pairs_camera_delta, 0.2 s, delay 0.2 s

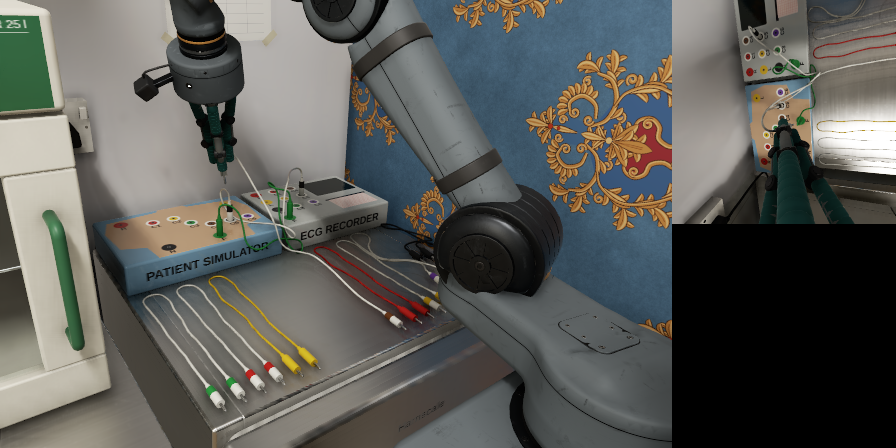R -188 -108 848, -5 66 75, 95 26 -18, 13. Camera 451, 5 -91 -41

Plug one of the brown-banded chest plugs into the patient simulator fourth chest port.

position x=-30 y=+45 z=+44 rotation rx=+16.2 ry=+2.1 rz=+7.8 grip=-12
